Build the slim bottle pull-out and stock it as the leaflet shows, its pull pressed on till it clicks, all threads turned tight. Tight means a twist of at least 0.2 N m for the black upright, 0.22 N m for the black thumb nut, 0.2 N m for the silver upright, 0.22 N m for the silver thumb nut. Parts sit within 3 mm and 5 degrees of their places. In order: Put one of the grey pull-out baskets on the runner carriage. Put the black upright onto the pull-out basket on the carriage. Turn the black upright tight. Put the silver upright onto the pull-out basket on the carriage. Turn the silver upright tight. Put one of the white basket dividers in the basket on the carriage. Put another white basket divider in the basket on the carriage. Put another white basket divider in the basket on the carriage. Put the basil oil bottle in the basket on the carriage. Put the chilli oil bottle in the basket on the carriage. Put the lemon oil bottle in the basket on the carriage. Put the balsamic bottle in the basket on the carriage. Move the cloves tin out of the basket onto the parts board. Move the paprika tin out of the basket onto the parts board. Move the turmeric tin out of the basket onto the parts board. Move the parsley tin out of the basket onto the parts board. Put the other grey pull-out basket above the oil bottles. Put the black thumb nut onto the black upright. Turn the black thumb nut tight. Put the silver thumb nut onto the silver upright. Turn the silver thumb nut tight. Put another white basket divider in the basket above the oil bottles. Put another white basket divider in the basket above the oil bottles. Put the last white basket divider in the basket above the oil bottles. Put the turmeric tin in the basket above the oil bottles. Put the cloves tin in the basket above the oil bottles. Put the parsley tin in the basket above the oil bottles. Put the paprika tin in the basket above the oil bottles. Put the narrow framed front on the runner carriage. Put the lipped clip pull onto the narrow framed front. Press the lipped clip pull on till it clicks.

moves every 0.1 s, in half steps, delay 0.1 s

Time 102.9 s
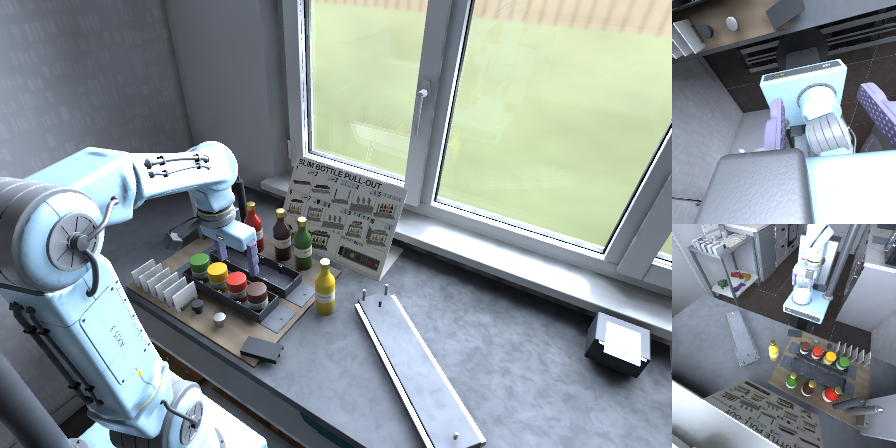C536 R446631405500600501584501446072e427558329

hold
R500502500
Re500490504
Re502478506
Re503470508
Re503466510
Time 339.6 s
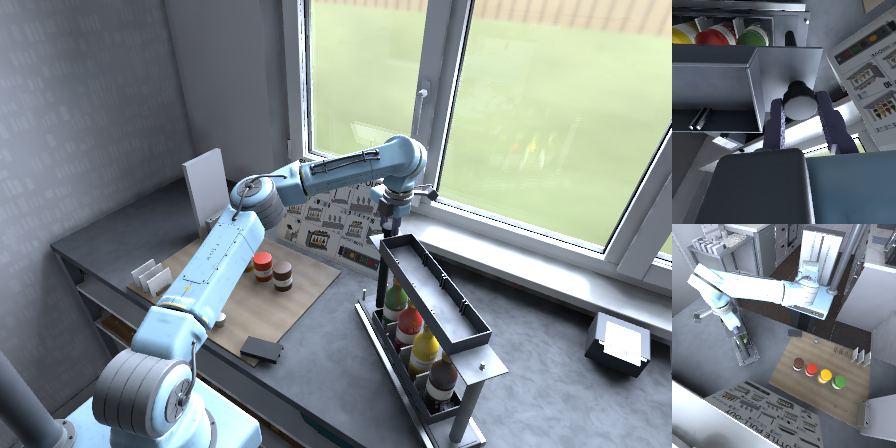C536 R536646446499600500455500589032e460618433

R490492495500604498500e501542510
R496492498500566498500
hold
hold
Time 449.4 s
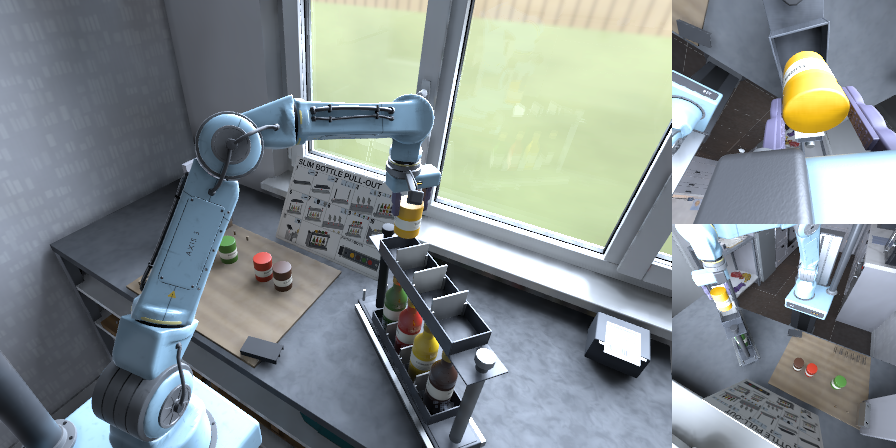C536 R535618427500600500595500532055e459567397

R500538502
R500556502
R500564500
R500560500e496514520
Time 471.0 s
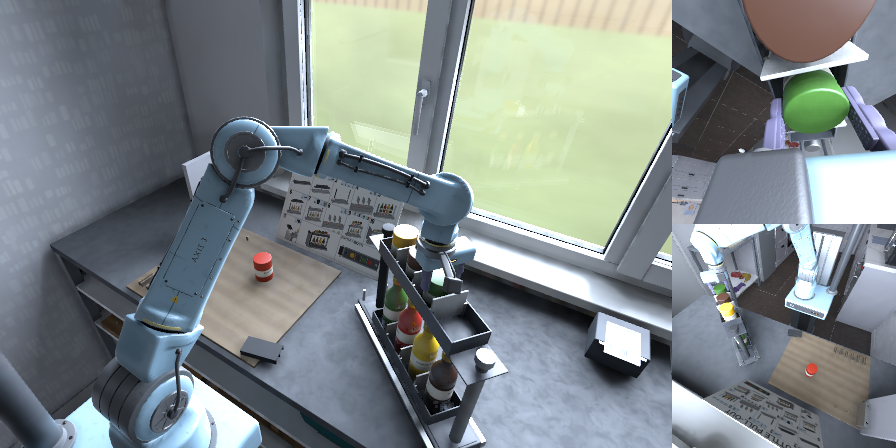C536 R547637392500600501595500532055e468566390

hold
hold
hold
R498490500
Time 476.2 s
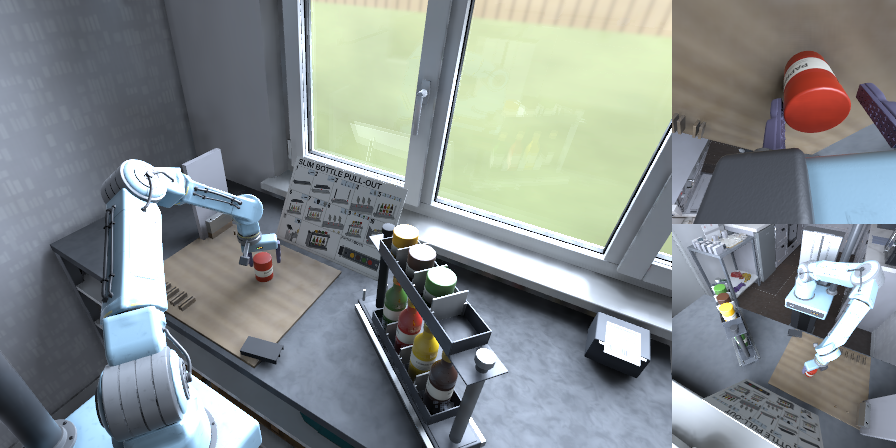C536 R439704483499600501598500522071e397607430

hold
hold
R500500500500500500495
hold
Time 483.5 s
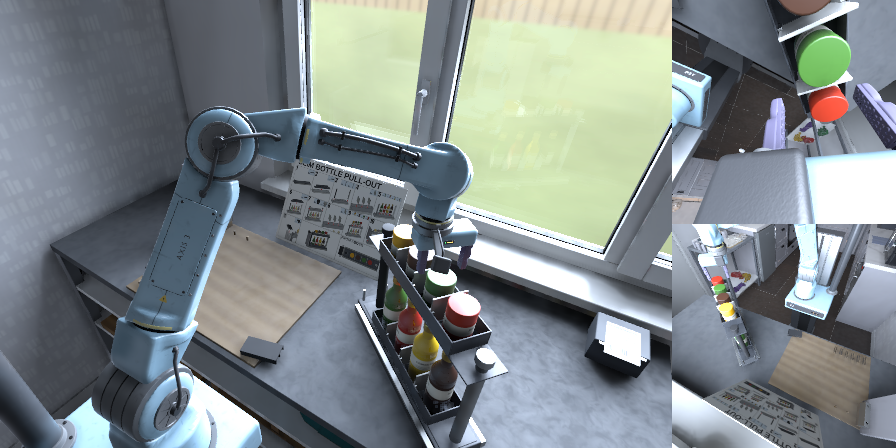C536 R540623391501600501599499515068e459562388

R432512603500528500500e438510545
R430512603500528500500e440514547
R432514603500528500500e442518546
R432514601500526500500e444524546
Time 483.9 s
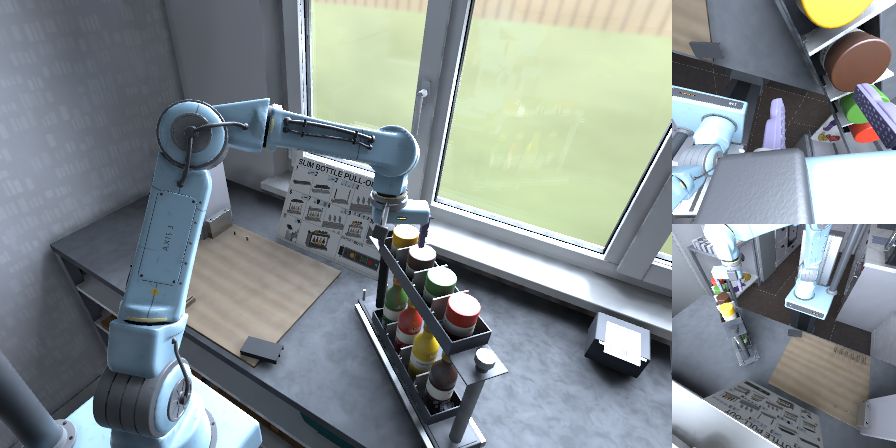C536 R525626414501600500600499494068e445563398

R432514603500526500500e446530548
R432514603500528500500e448534548
R432518603500528500500e450540548
R434520601500526500500e454544546
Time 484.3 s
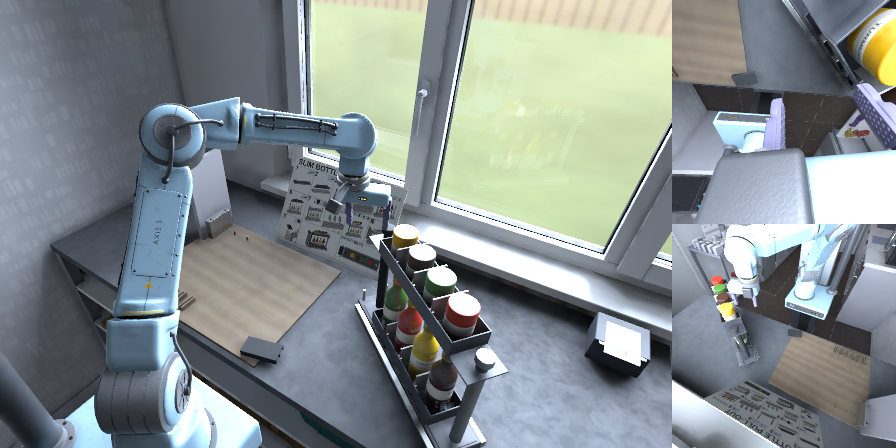C536 R509629436501600500596499473068e432570408

R434522599500526500500e458546545
R438520591500524500500e465546541
R445518582500522500500e471542536
R459514563500518500500e480534526
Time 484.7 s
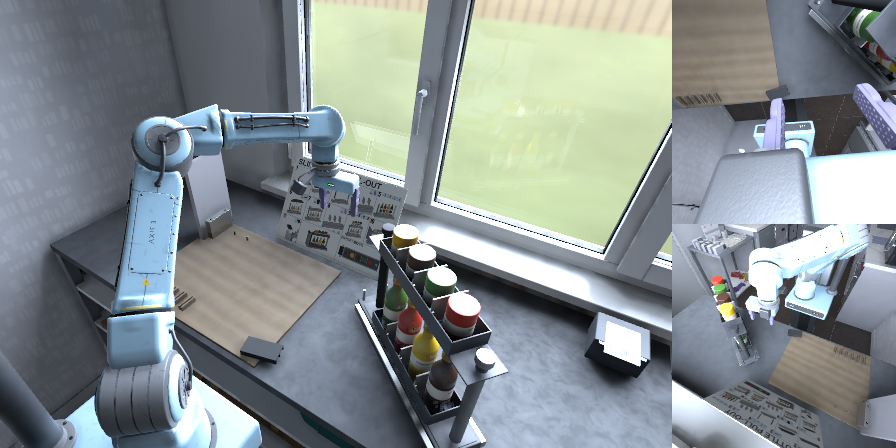C536 R494633458501600499589498455068e423580418

R473510542500510500500e489524517
R486504521500506500500
hold
hold
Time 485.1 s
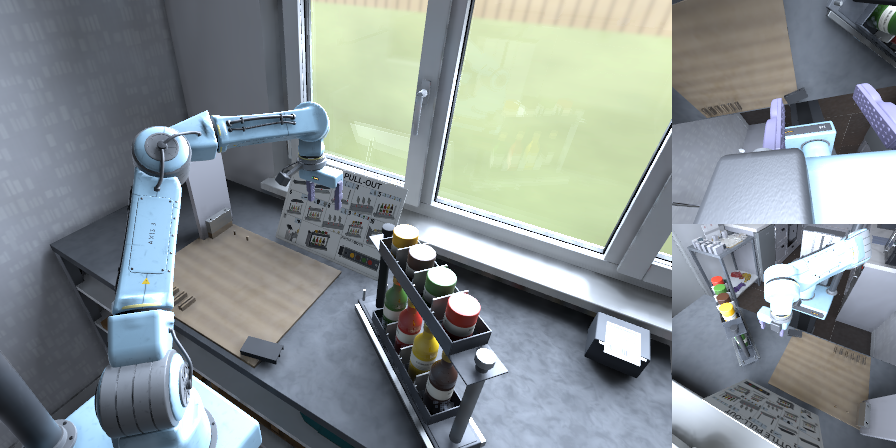C536 R487636468502600499584498446068e419586422

hold
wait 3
R502500500
hold
hold
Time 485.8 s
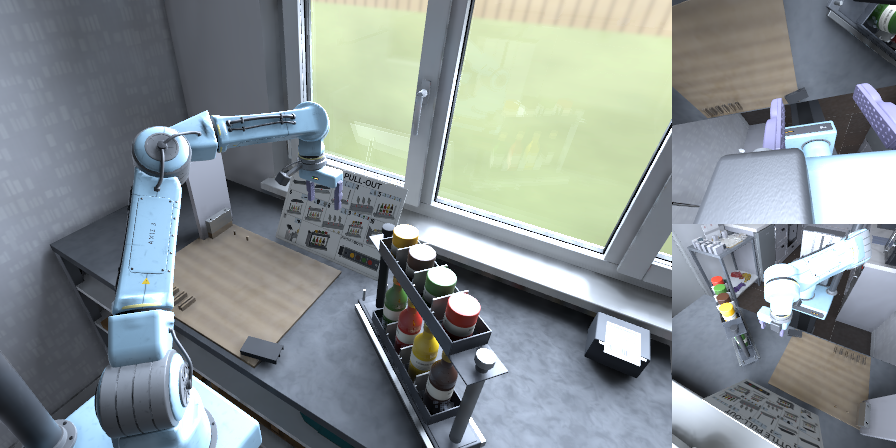C536 R487636468502600499584498446068e420586422

hold
B499503500
B499510500
B501519500
B500529500
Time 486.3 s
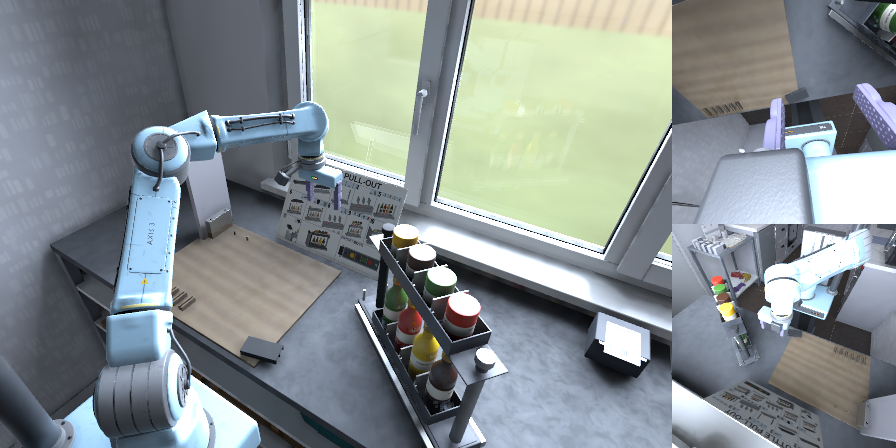C536 R486636469501600499584498446068e418586423

B499539500
B500547500
B500553500
B500558499
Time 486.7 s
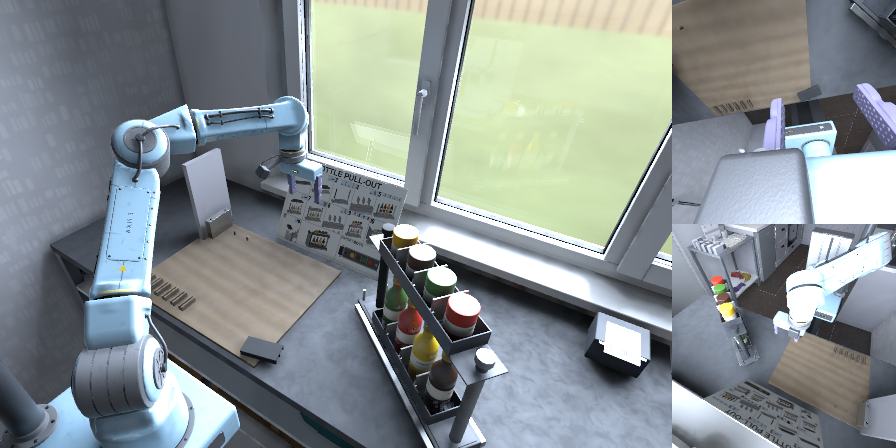C536 R472636478501600499584498446068e405585432

B500562499
B499564500
B499565500
B500563500
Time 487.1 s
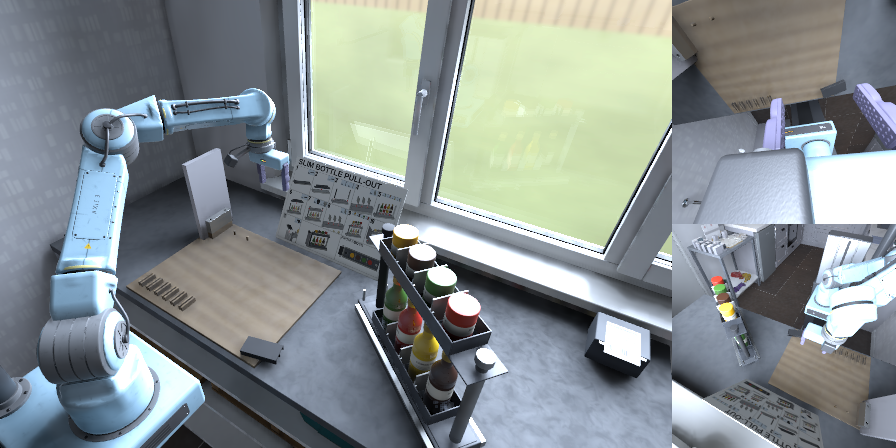C536 R450636492501600499584498446068e382586447

B500560500
B500557500
B500551500
B499543500
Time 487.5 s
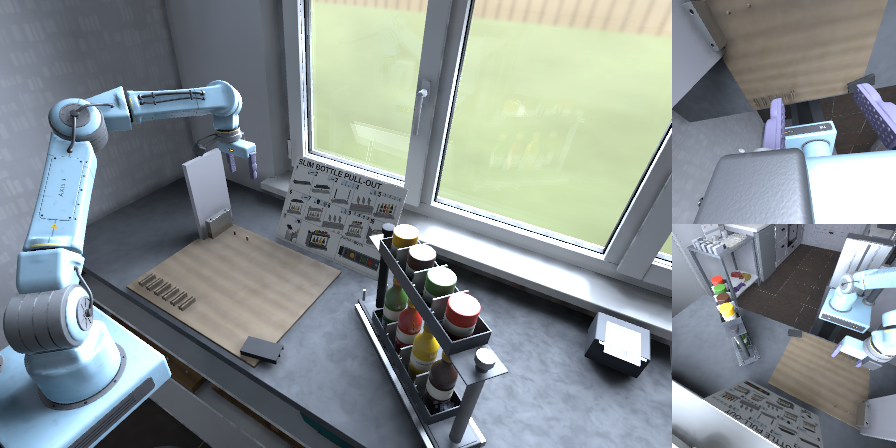C536 R427636507502600499584498446068e359586461

B499535500
R500498498 B500527500
B500517499
B500507499
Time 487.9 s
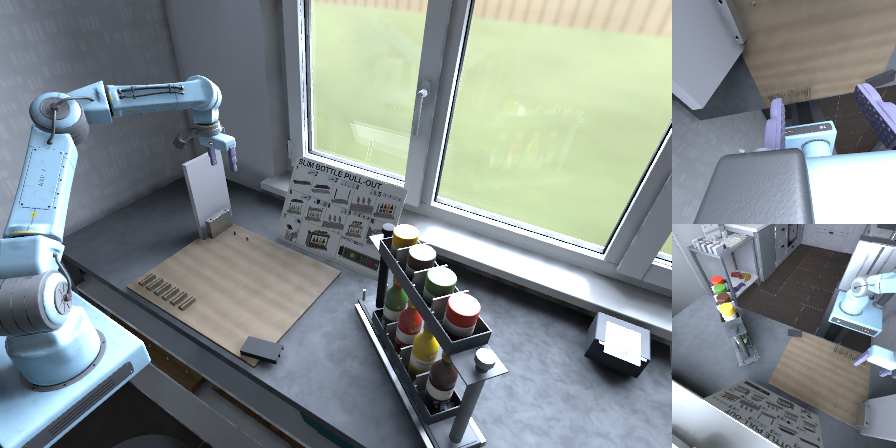C536 R413636516502600499584498446068e345586470

hold
hold
hold
hold
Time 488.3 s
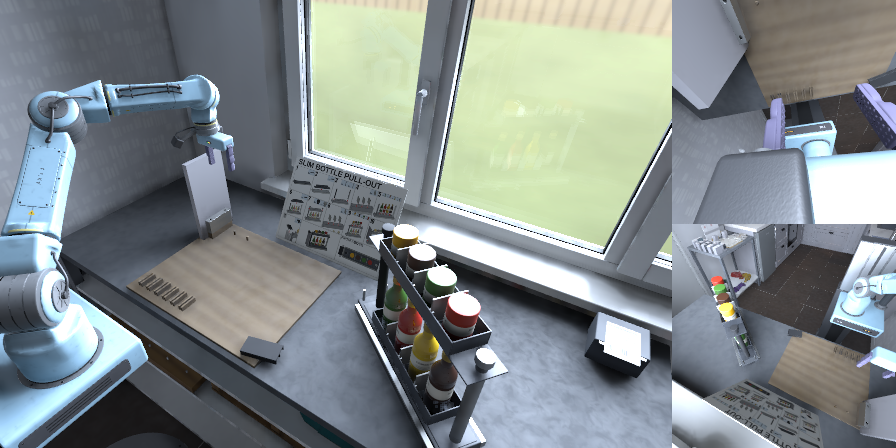C536 R412636517502600499584498446068e344585471

hold
R491502515500500500463
R479504532
R466508549
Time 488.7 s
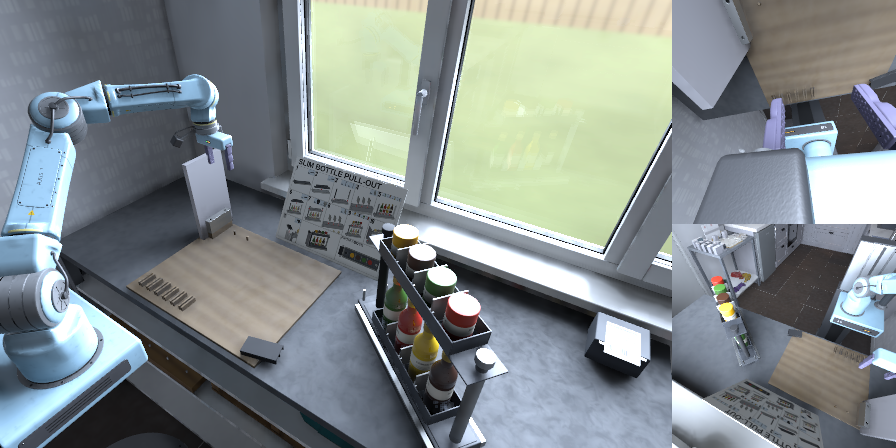C536 R411636519502600499584498446062e344586471

R457512565
R448514578e494540526
R443514586e498546528
R445514580e506544527
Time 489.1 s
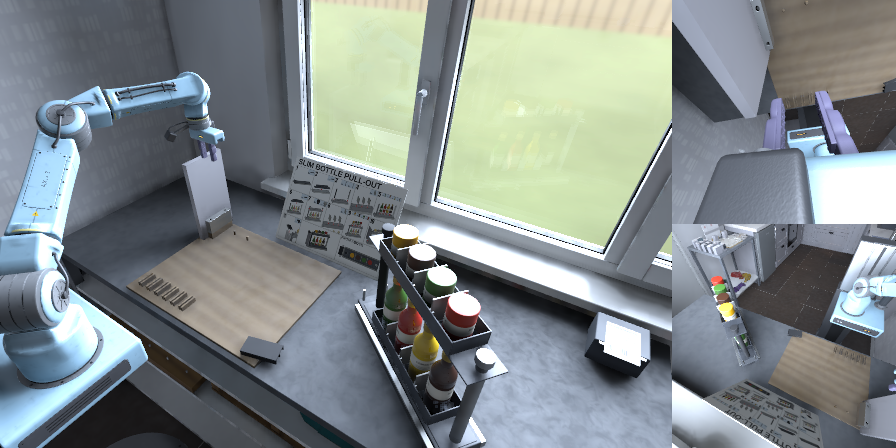C536 R402638531501600499584498446031e343592475

R455512567
R468508550
R477506536
R488502519
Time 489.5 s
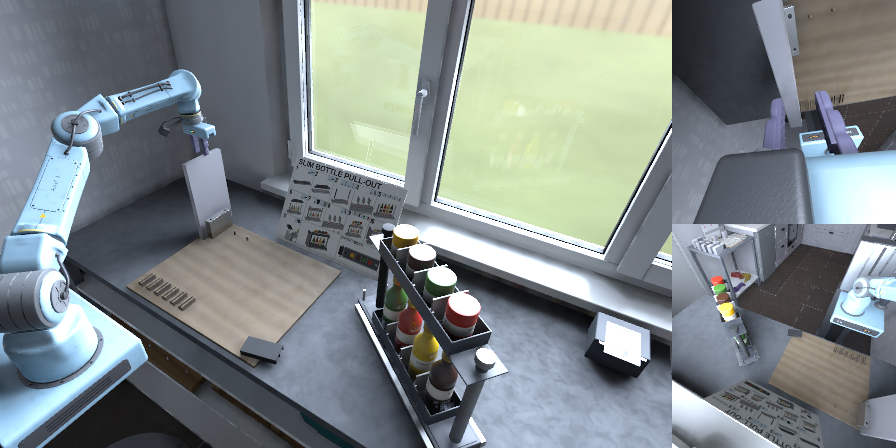C536 R391641547501600498584498446031e345600480

hold
hold
hold
hold
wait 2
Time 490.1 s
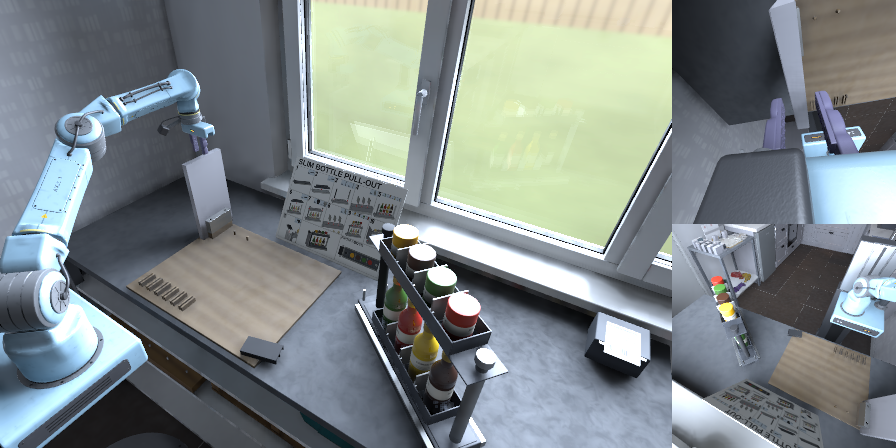C536 R390641548501600499584498446031e346602481

R500524500500498500500
R498546500
R500554500
R502548498e481522507
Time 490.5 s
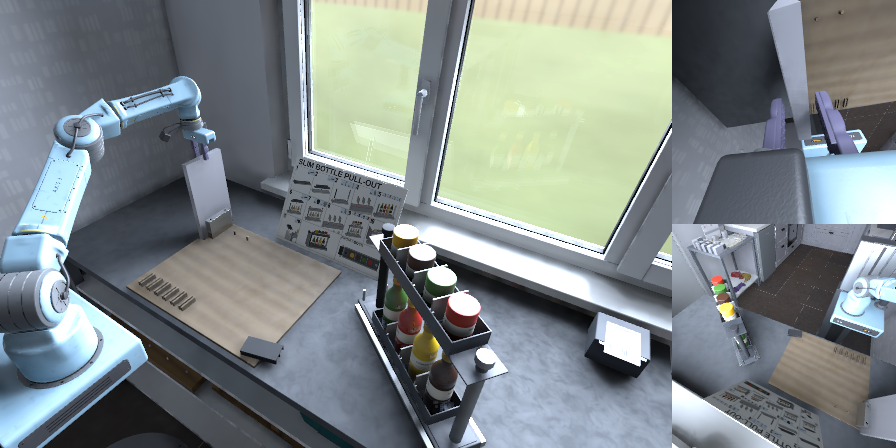C536 R390647548501600499585498447031e344603482

R504534494e487518507
R506520494
hold
hold
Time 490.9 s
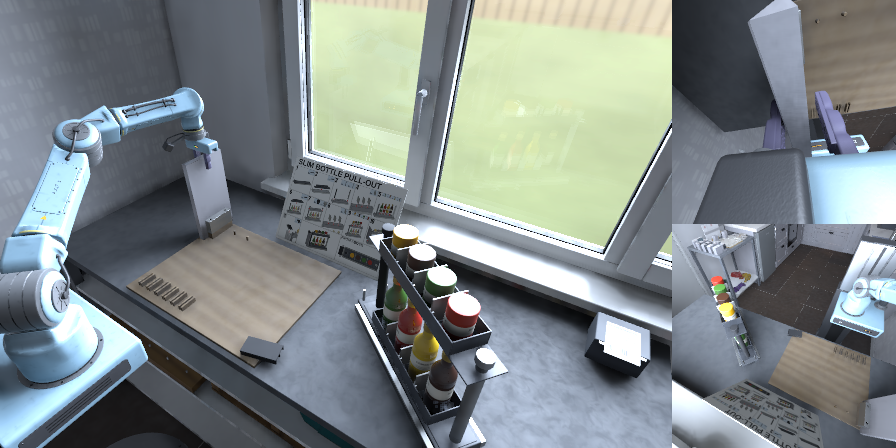C536 R391654547501600499585498447031e342606483

hold
R500500500500500500469
hold
hold
hold
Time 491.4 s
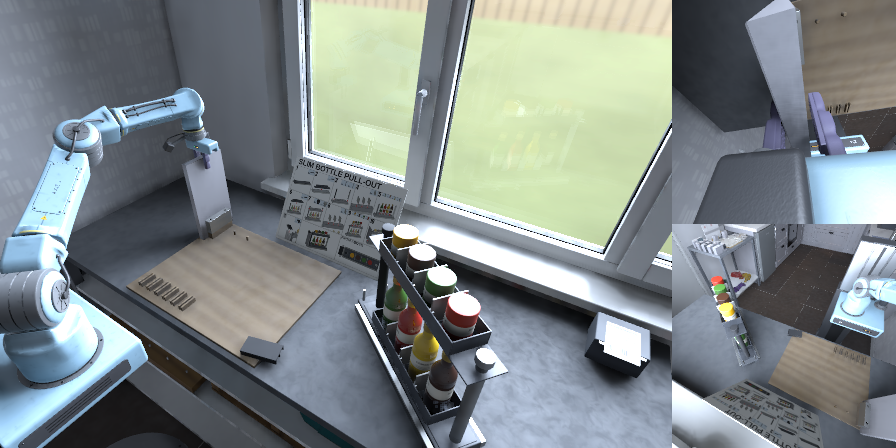C536 R391654548501600499585498447020e342607483

hold
hold
R500498500
R500482500
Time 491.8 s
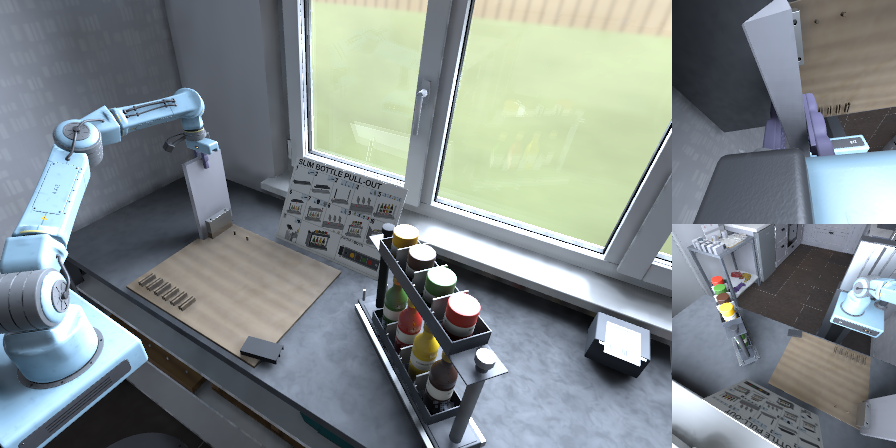C536 R391654547501600499585498447019e342606483

R500460502
R500426500
R502406498502502500500
R510398499502516500500
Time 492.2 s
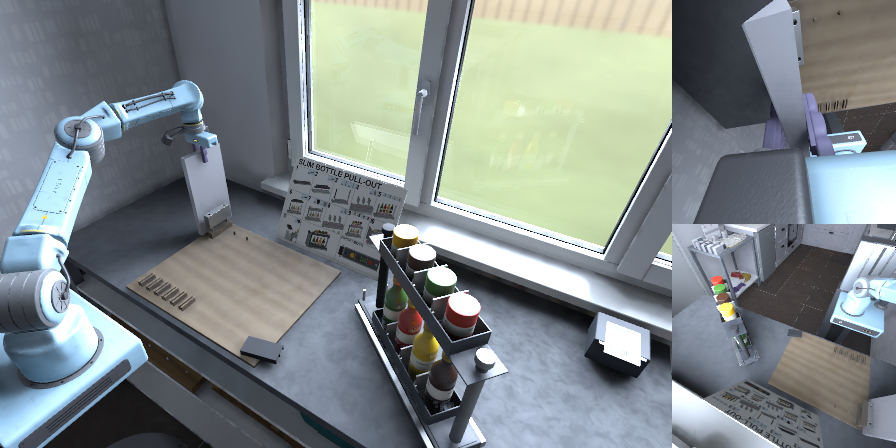C536 R391646548501600498585498447019e345603481

R522408498502532500500
R533448495502548500500e540500499
R539490491502558500500e522514506
R537510493500558500500
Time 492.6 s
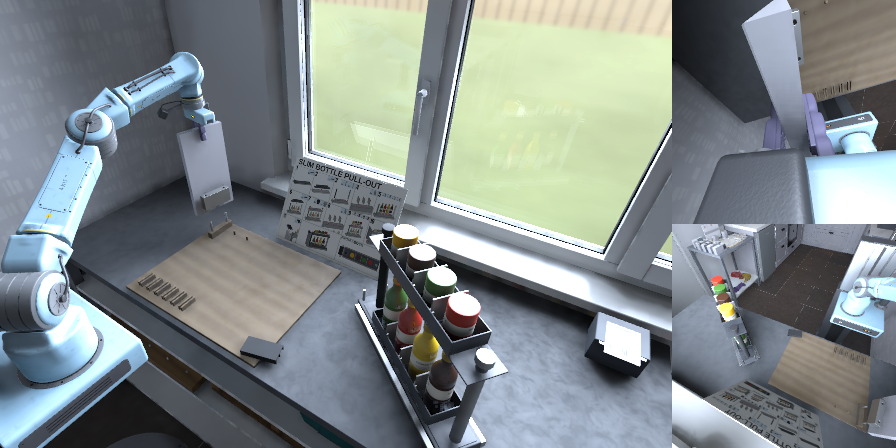C536 R395629547500600499571499429019e355599480

R535510491500552500500
R527508492500540500500
R516506495500526500500
R508500497500512500500
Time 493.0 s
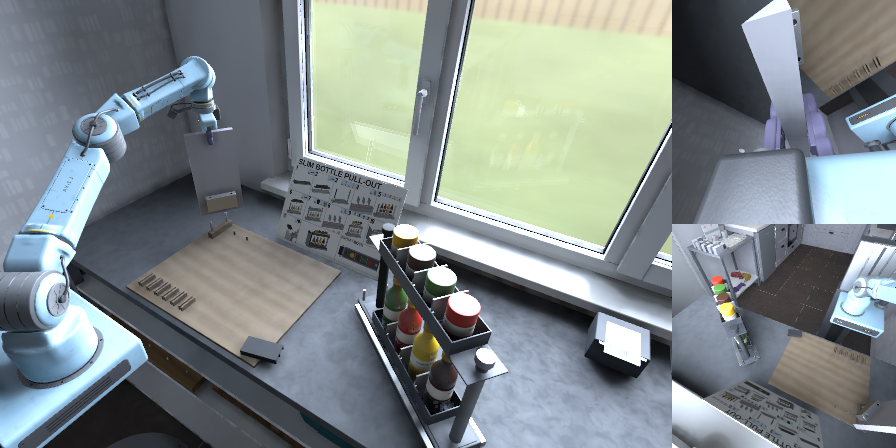C536 R402632545499600500538500408019e358602481

hold
hold
R500498500498500500500
hold
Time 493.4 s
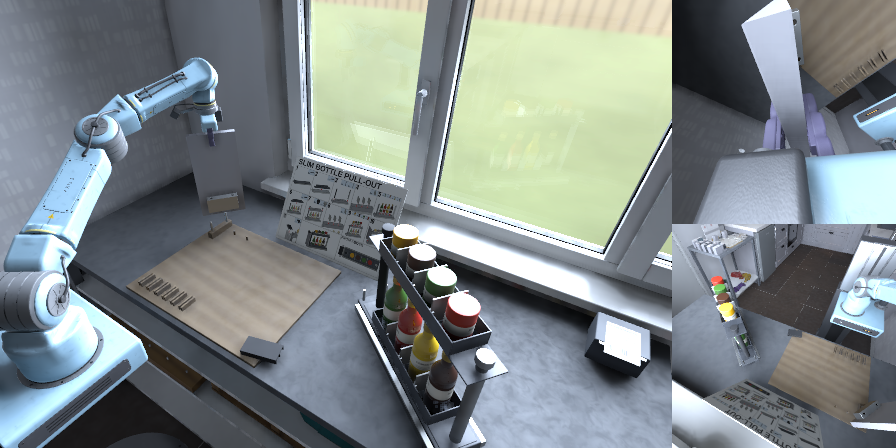C536 R404632545499600500533500406019e358602481

hold
B500499500
B500496500
B500489500
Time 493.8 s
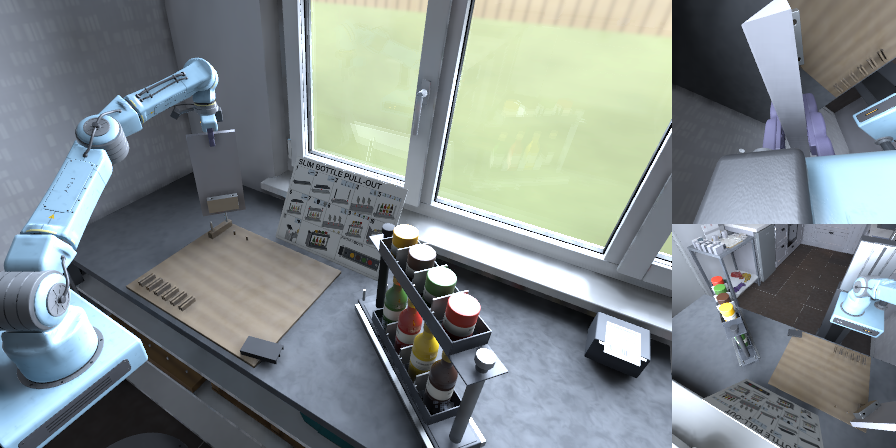C536 R404632545499600499533500406019e359603481

B500481500
B501473500
R500496498 B501466500
B500460500
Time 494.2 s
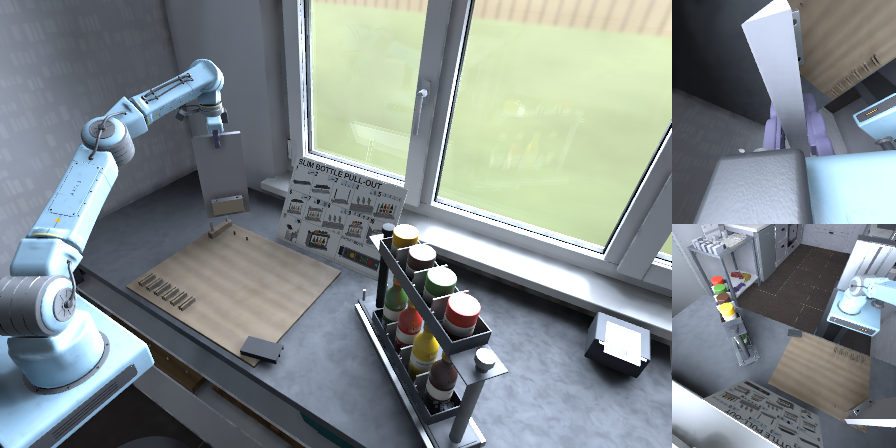C536 R410632541499600499533500406019e365603477

R500494496 B500454500
B500449500
B500443500
B501439500
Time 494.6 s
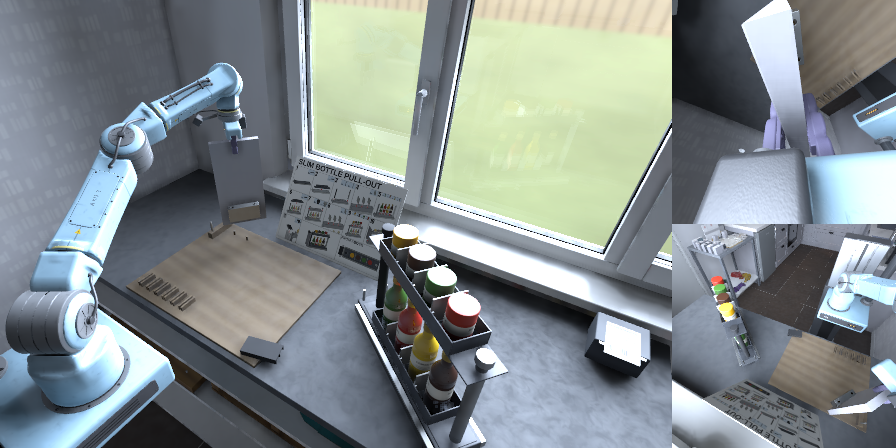C536 R427632530499600499533500406019e382603466

B501437500
B500435500
B500433500
B501432500
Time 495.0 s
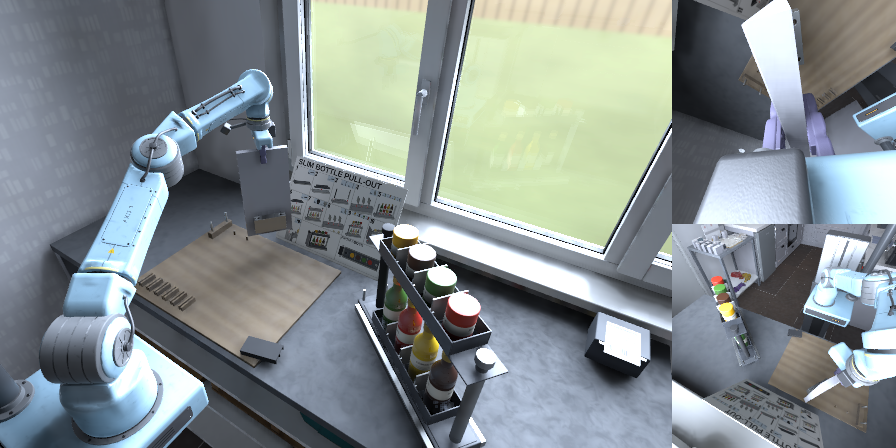C536 R450632515499600499533500406019e405603451

B501431499
B500433499
B501436500
B501438501
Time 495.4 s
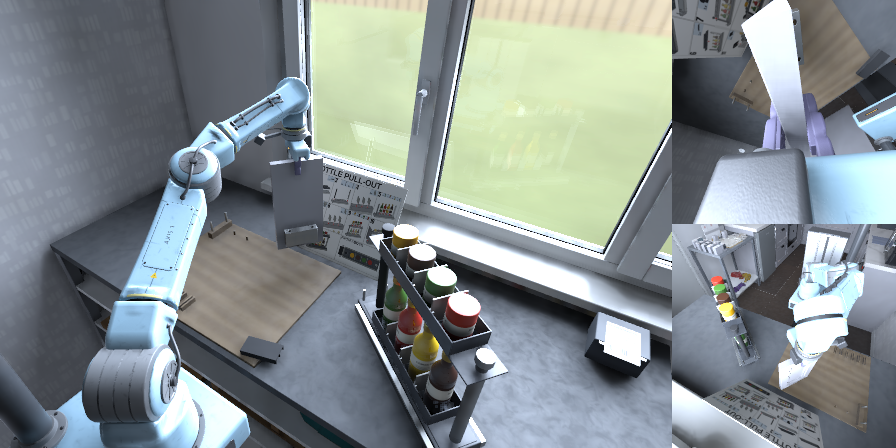C536 R476632498499600499533500406019e431603435

B500442500
B500446500
B501452500
B501458500
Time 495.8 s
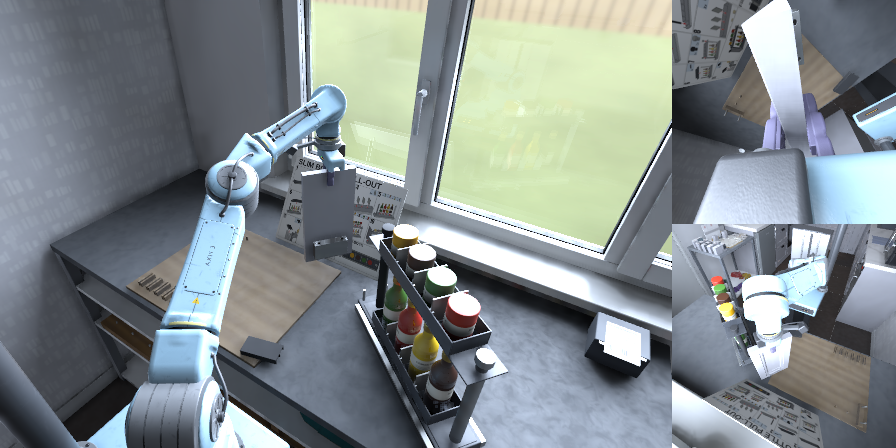C536 R498632484499600499533500406019e453602421

B500465500
B500471500
B500478500
B500486500
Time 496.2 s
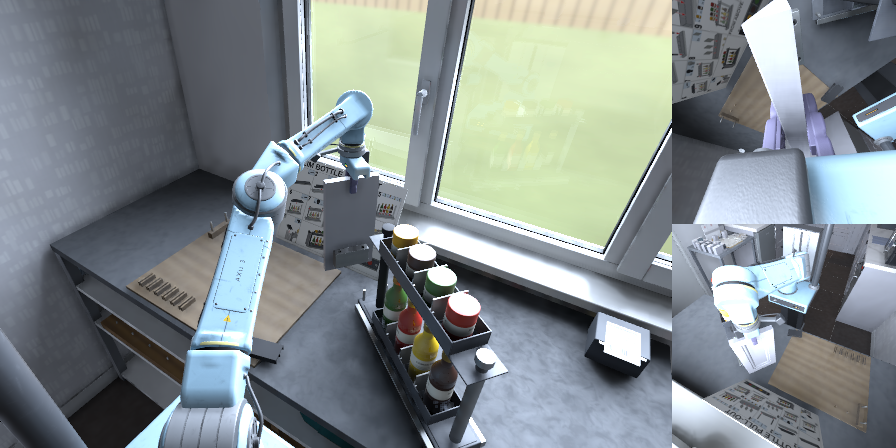C536 R511632476499600499533500406019e466602412

hold
hold
hold
hold
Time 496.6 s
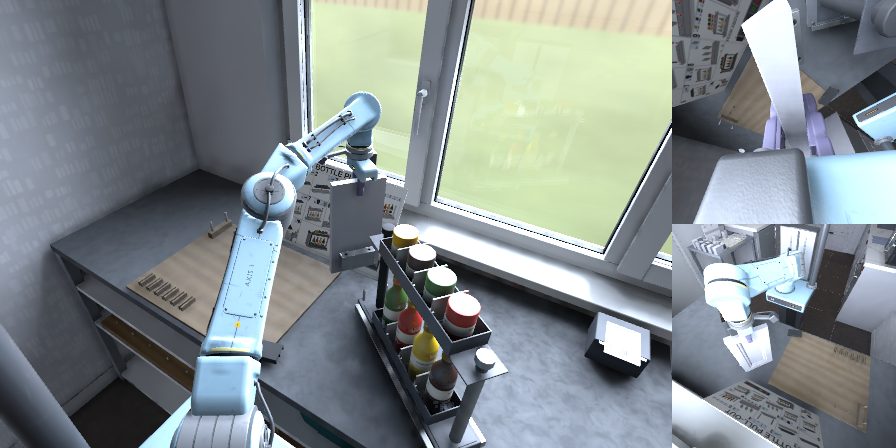C536 R514632474499600499533500406019e469602410

hold
R518500495
R537506491
R553522486
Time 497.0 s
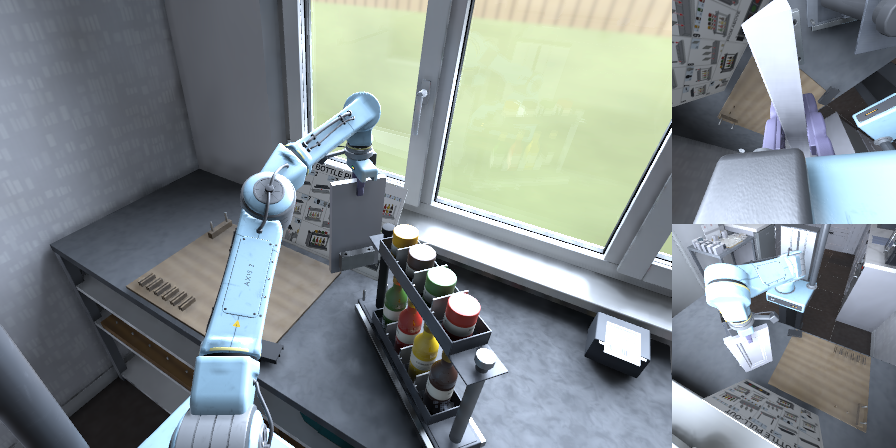C536 R515633474499600499533500406019e470603410

R553536486
R540538481
R524528472
R511512467
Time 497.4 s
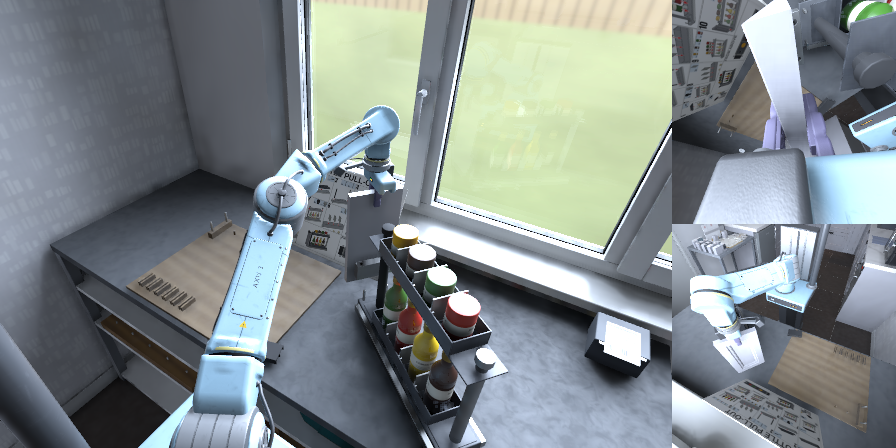C536 R526640471499600500533500406019e474605411

R509502467
R508496479
R503494490
hold
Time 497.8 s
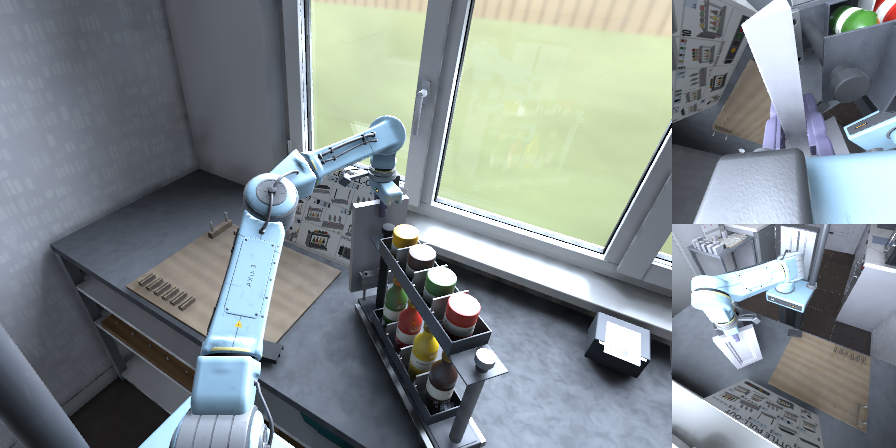C536 R529642465499600499533500406019e470603410

hold
hold
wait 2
R498502500e498510506
R498508502e494514506
